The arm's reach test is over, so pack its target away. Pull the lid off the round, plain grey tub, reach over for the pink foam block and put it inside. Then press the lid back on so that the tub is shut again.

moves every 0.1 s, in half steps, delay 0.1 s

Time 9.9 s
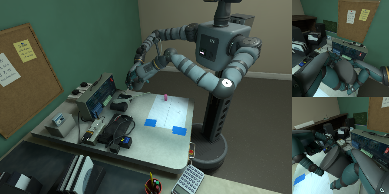C538 R479619438536564432411500454091t515494624i521600625m504600625r488600622l472600605e513585543 L482604433471577557589500546077t515500625i524408626m506408625r490458556l478458551e567590375

R504500496494500498500t500506500i500495500m500495500r500495500l500499501
R506502494488500494500l501495502
R506502494486500493500t500505500i500496500m500495500r500495500l500498501
R506500494488500494500t500504500i500498500m500498500l500497501
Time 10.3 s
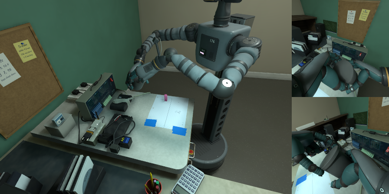C538 R480619437537560429411500454082t515499624i521595625m504596625r488596622l472597606e513586543 L482604433471577557589500546077t515500625i524408626m506408625r490458556l478458551e567590375

R504500494492500496500t500510501i500495501m500497500
R504500496t500499500i500499500m500499500
Rt500497500
Rt500495499
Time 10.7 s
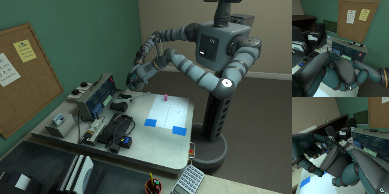C538 R480620436539554426411500454072t515505625i521591626m504593625r488594622l473592608e513588543 L482604433471577557589500546077t515500625i524408626m506408625r490458556l478458551e567590375

Rt500498500
Rl500504499
Rt500505500i500496500m500495500r500495500l500499500
Rt500504500l500499500
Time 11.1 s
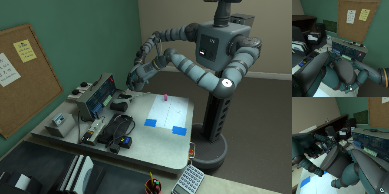C538 R480620436539555426411500454078t515500625i521593625m504593625r488594622l473594608e513588543 L482604433471577557589500546077t515500625i524408626m506408625r490458556l478458551e567590375

Rt500504500i500496500m500495500r500495500l499502500
Rt500504500i500496500m500495500r500495500
Rt500504500i500495500m500495500r500495500
Rt500504500i500495500m500495500r500495500
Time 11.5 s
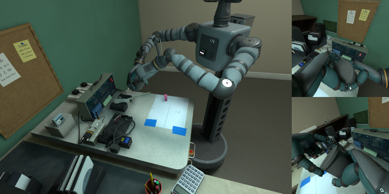C538 R480620436539555426411500454065t515506625i521587625m504586625r488587622l472594607e513588543 L482604433471577557589500546077t515500625i524408626m506408625r490458556l478458551e567590375

Rt500504500i500495500m500495500r500495500
Rt500499500i500495500m500495500r500495500
Ri500501500m500495500r500495500
Ri500501500m500495500r500495500
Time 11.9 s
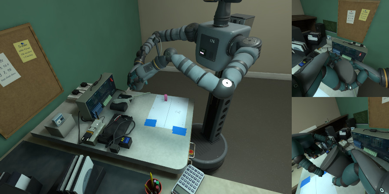C538 R480620436539555426411500454059t515507624i521582625m504579625r488580622l472594608e513588543 L482604433471577557589500546077t515500625i524408626m506408625r490458556l478458551e567590375

Rm500495500r500495500
Rt500501500m499500500r500499500l500499500
Rt500515499i500493499m500498499r500498500l500498501
Rt501529496i500486498m500494498r500497499l500498501
Rt502537493i500482497m501490497r500495499l500497501
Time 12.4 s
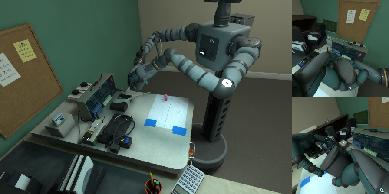C538 R480620436539555426411500454056t515508624i521581625m504577625r488577622l472592608e513588543 L482604433471577557589499546077t515500625i524408626m506408625r490458556l478458551e567590375

Rt502532494m500490497r500493499
Rm500489497 L506496498
Ri499485499l500496501 L508488494t500462497r500499499
Rr501493499 L510480488
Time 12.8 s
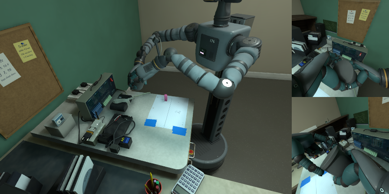C538 R480619436539555426412500453049t516513623i521579624m504576625r487577622l473591609e513588543 L482604433471577557589499546077t515500625i524408626m506408625r490458556l478458551e567590375

L513470483
L513470481
L511470482
L509478486
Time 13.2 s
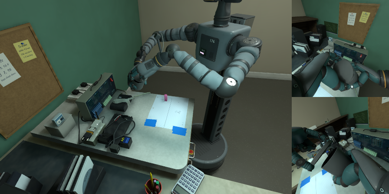C538 R480620436539555426411500454049t517514623i520579625m504576625r488576622l473588609e513588543 L484598429470577557589500546077t514500625i524408626m506408625r490457556l478458551e568587373

Rt499529495i500483498 L506488492
hold
Lt503462497
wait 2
L513488486e508488490
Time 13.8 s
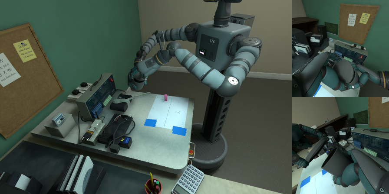C538 R480620436539555426411500454049t516513623i520579625m504576625r488576622l473588609e513588543 L484596428470577557589500546077t514500625i524408626m506408625r490457556l478458551e569586372

L523482473498500500500
L529496469492500498500
L535518473484500491500
L545542472477500487500
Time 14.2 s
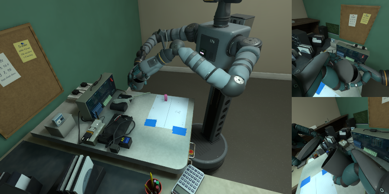C538 R480620436539555426411500454049t516513623i520579625m504576625r488576622l473588609e513588543 L488594423471578555589500546077t515500625i524408626m506408625r490457556l478458551e572584369

L553560466473500487500
Rt498530494i500484498 L559568464471500485500
L559570464469500485500
L557570464469500485500
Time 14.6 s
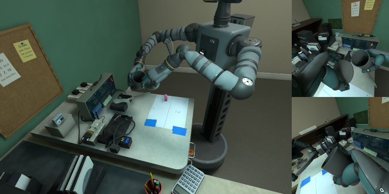C538 R480620436539555426411500454049t516514623i520579625m504576625r488576622l473588609e513588543 L499606416480590538589500546077t515500625i524408626m506408625r490457556l478458551e579585365

L557570464471500485500
L559570466471500485500e526504489
L557568466471500485500e522506493
L547560472473500487500
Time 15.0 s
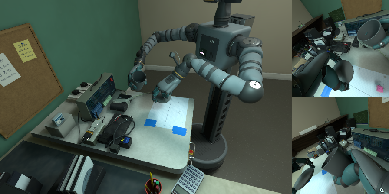C538 R480620436539555426411500454049t515514623i520579624m504576625r488577622l473589609e513588543 L512623407490598516589501546077t515500625i524408626m506408625r490457556l478458551e585587362

L537554479477500487500
L527562485486500491500
L518574491494500498500
L510566494
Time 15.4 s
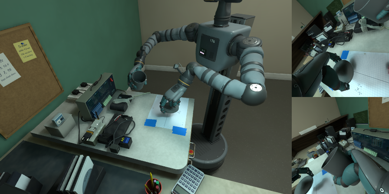C538 R480620436539555426411500454049t515514623i520579624m504576625r488577622l473589609e513588543 L520636402499600500589501546077t515500625i524408626m506408625r490457556l478458551e588590362

L506550498
L502536500
L502526502
L502512502
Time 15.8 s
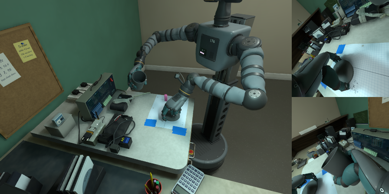C538 R480620436539555426411500454049t515514623i520579624m504576625r488577622l473589609e513588543 L521648401499600499589502546077t515500625i524408626m506408625r490457556l478458551e591596363

L504506500
Rt499529495m501490498l500499500
hold
Li499519500m500518498
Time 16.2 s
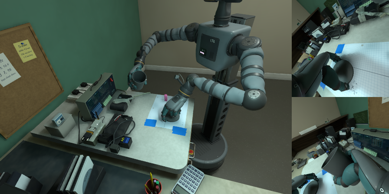C538 R480620436539555426411500454049t515513623i520579624m504576625r488577622l473589609e513588543 L521649401499600499589502546077t514500625i524408626m506408625r490457556l478458551e591597363

L504502500t502472500i499512501m500511499r500501502l500501501
L504500500t501493502i499499501m501498500r500502507l501501503e498494498
L502498500t501508500i499493501m501490500r500502506l501503506
L502496500t501510499i499494500m501489500l501502507
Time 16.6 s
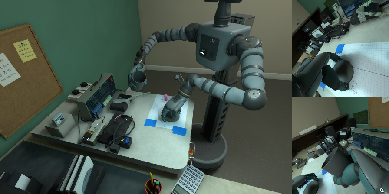C538 R480620436539555426411500454049t515514623i521579624m504576625r488577622l473589609e513588543 L521649401499600499589501546079t514500625i524406626m506406625r490459558l478459552e591596363

L504484500t501512497i500492498m500491499r500500502
L504470500t500506498i500496499m500497500r500500502
L504464500t500501500r500500502
L502470500m500501500r500500502
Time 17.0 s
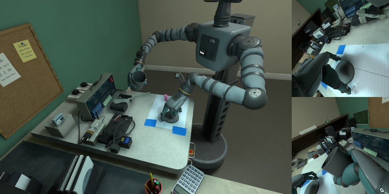C538 R480620436539555426411500454049t515514623i521579624m504576625r488577622l473589609e513588543 L521646401499600499589502546096t515511623i524399626m506395625r490459563l479461559e590595363

L502482500m500501500r500500502
hold
hold
Rt501529495i501485499m500490497l499499500
